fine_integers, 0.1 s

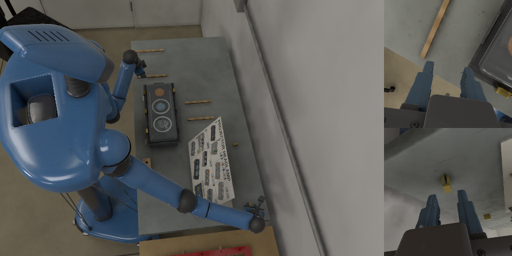R 640 -431 55, 31 50 -81, -86 52 -1, 28. L 331 467 158, 27 26 -93, 7 -96 -26, 40. Base. Camera 130 -746 1587, 21 47 -86, 94 -33 6
63954,-43074,5545,-12644,22314,4021,2768,33147,46669,15820,-28475,-492,-4011,3997,0,0,0

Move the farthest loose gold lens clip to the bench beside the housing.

64145,-42812,5333,-12629,22312,4019,2768,33133,46668,15825,-28473,-491,-4013,3997,-2,6,1
